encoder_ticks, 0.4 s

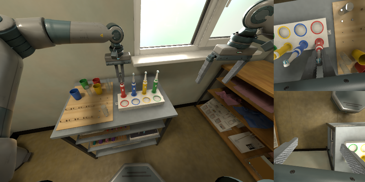R joints 110 65 -85 112 -73 108 -129, 497 -388 1039, 0 0 -100, 0 100 0, 128. L joints 111 25 -103 96 -72 84 -102, 608 91 966, 1 0 -100, -18 98 0, 14. Torso joints 596. Base. Camera 136 -3 1324, 71 -1 -70, -2 -100 0
3301,2783,1081,3326,1221,3275,579,128,3311,2333,878,3140,1229,3009,891,14,596,0,0,2048

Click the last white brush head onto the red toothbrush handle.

3301,2781,1081,3323,1221,3276,578,128,3288,2334,868,3149,1209,2991,897,0,595,0,0,2048
